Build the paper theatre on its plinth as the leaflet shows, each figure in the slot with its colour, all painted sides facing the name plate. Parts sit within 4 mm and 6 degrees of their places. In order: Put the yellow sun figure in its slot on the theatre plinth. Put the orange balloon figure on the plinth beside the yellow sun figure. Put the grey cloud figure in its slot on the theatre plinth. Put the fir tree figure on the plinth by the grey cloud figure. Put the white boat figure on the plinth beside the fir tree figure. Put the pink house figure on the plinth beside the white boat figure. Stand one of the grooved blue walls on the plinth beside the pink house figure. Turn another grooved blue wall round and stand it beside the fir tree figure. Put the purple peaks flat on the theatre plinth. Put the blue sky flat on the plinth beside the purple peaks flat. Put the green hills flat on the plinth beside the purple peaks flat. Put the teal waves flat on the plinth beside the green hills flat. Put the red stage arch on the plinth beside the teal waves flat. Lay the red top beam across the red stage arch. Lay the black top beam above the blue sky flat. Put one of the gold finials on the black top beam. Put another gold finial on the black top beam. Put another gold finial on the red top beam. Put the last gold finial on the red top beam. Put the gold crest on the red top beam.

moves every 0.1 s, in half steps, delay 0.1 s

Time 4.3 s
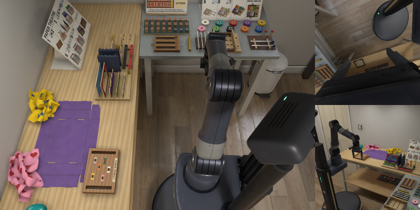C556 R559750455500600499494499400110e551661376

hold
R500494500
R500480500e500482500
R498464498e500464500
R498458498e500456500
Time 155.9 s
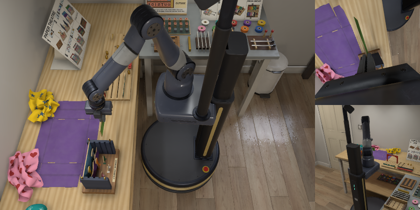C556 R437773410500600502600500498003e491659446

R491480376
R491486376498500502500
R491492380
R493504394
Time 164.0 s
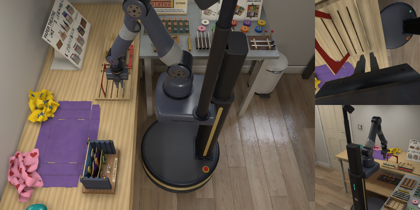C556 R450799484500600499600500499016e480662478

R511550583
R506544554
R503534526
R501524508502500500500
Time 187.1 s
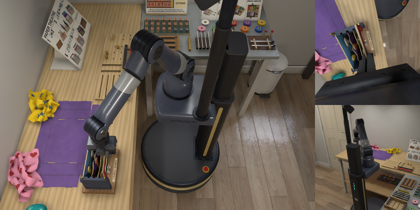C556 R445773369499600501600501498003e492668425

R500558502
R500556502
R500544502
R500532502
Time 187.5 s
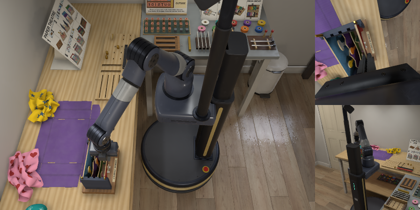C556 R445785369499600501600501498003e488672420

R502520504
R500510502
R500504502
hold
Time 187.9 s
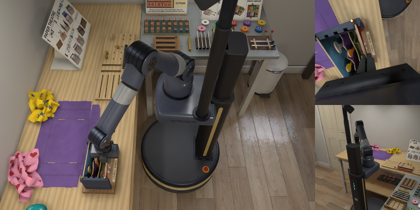C556 R445790369498600501600502498003e487675418

hold
R502498502500500500510
R502498502500500500508
hold
hold
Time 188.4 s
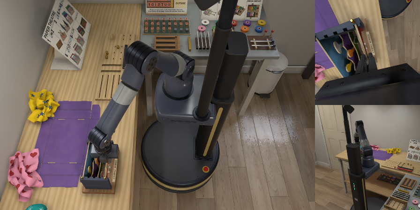C556 R445790369498600501600502498013e487675418

hold
hold
R500482502
R502466504
R504452520
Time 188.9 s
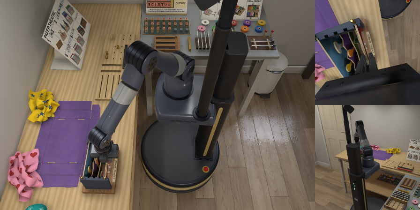C556 R445788369499600501600501498011e487674419

R504448542
R505456580
R508472612500500500516
R510484630
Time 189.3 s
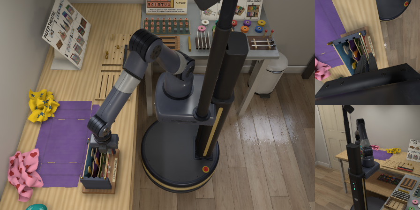C556 R446778379498600501600502498011e491666427

R510496632
R510504630
R510508632
R508510632
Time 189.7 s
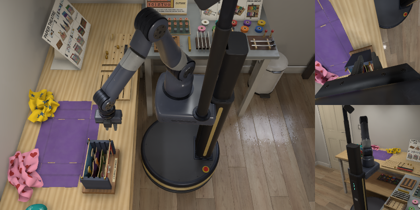C556 R448777407499600500600501498027e496658443

R508512634
R510514632502500498500
R510518630
R508520632
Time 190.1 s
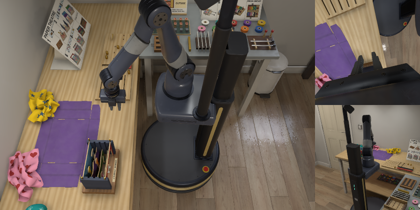C556 R450780436499600500600501498027e498654456

R508520634
R508522634
R508524632
R508526632
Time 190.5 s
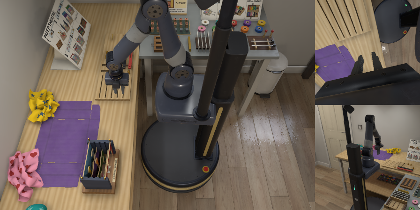C556 R452784464500600500600500498027e497654466

R508526630
R508526630502498500500
R508528632
R508530632502500498500
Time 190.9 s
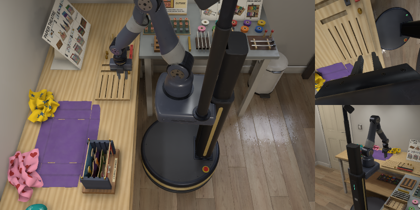C556 R454790492500600499600500499027e492656480

R508530630
R508532630
R508534630
R508536628
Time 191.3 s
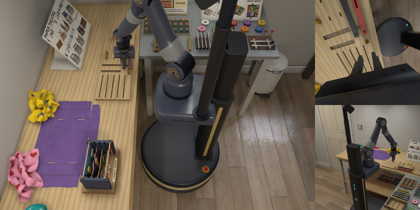C556 R456797521501600499600499499027e488663498

R507540626
R508542612
R506542596
R503538564
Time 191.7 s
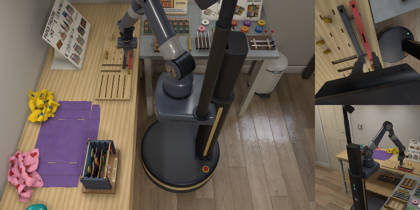C556 R458805547501600499600499499027e486673515

R502534534
R499524512
R500514502
R500506500
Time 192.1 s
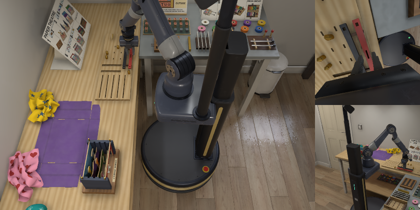C556 R459812556501600499600499499027e485681523

hold
hold
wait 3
R500500496
hold
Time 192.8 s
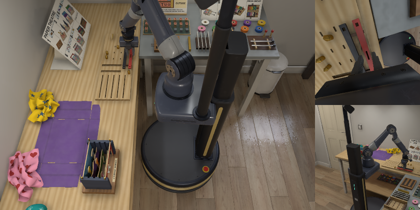C556 R459813556501600499600499499027e484681523

hold
hold
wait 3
R502508498
R502516496500498500500
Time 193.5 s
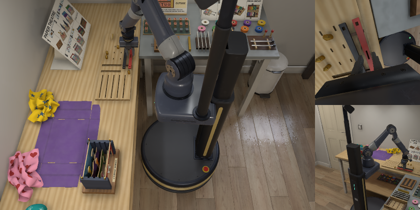C556 R459814556501600499600499499027e484681523

R502520496
R502518498
R502512500
R500508500
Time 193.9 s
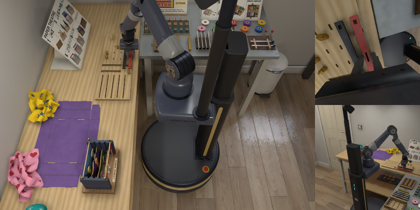C556 R459818555501600499600499500027e483684524

hold
hold
R502498500500500500473
hold
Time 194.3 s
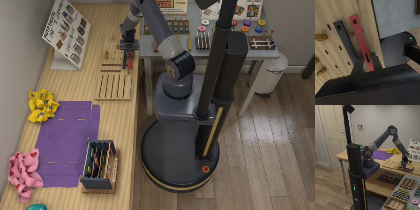C556 R459819555501600499600499500027e482685525

hold
hold
hold
hold
R502484496
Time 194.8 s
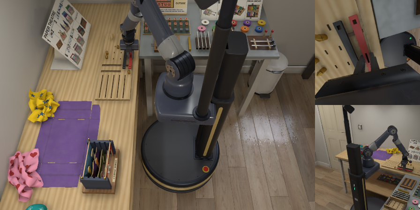C556 R459819555501600499600499500017e482685525

R501466488
R498448462
R497438432
R496440406
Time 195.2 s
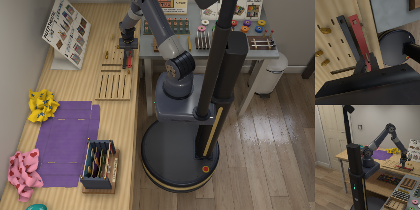C556 R459810550501600500600499500017e484679520

R492446390
R491452382
R493458378
R493462376
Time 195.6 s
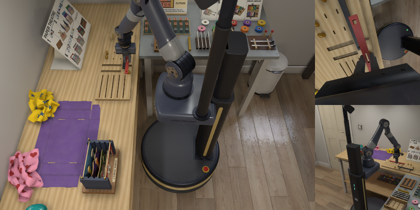C556 R457799526501600500600499500017e486666503

R491464376498502502500
R491468374
R493470374
R493472374
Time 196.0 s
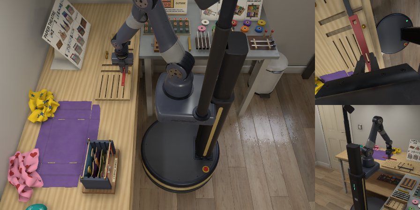C556 R455791499500600501600500499017e490658485

R491472374
R491474374
R492476372
R492478372
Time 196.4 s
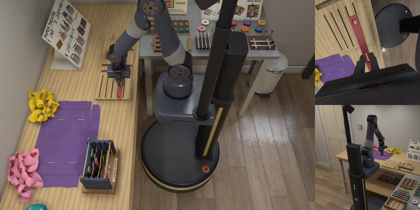C556 R453785471500600501600500499017e496654471

R490478372
R491478374
R490480372
R490482372
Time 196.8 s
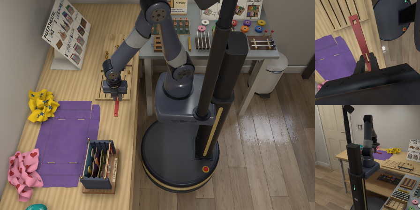C556 R451780444500600501600500499017e499653460

R490482372
R490484370
R490486372498500502500
R490486372
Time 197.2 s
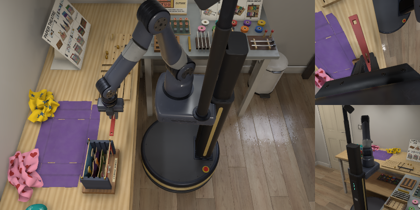C556 R449777416500600501600500499017e497656449

R490488372
R491492374
R491496376
R492502388498502500500
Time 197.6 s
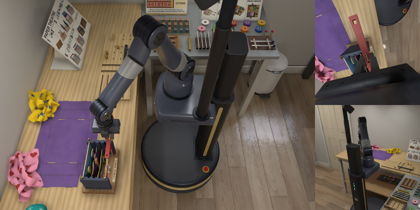C556 R447775387499600501600501499017e494661435

R494506406
R495514436
R497522470
R499520490
